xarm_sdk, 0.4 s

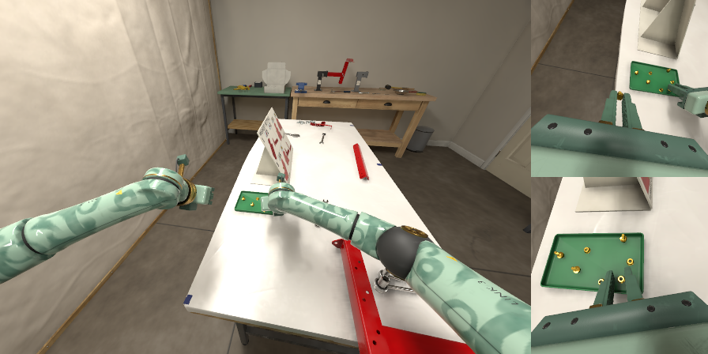R 692 -33 30, 64 6 -76, 12 -99 2, 19. L 615 190 150, 70 -14 -70, -20 -98 1, 11. Base. Head 0 35. Camera 179 0 531, 82 0 -57, 0 -100 0
right.set_servo_cartesian([692.1, -33.3, 30.3, 178.7, -40.1, 7.5])
right.set_gripper_position(146)
left.set_servo_cartesian([615.4, 190.4, 150.0, 179.6, -45.7, -11.0])
left.set_gripper_position(82)
base.move(0.0, 0.0, 0.0)
head.move(0.1, 35.1)

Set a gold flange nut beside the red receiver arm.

right.set_servo_cartesian([692.1, -33.4, 22.7, 178.8, -40.2, 7.5])
left.set_gripper_position(4)
base.move(0.2, 0.1, 0.0)
